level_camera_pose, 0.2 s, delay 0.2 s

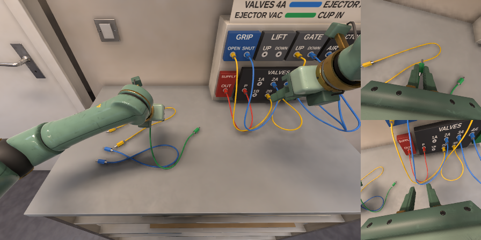R 266 238 314, -6 82 57, 99 0 10, 28. L -103 382 387, 1 78 63, 100 0 -2, 12. Base. Head 0 46. Camera 1288, 0 72 69, 100 0 0
R566560328494582557599500510028 L474595347501578563600500498012 B500500500 E500500

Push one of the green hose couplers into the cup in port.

L461606347502581558600500496000
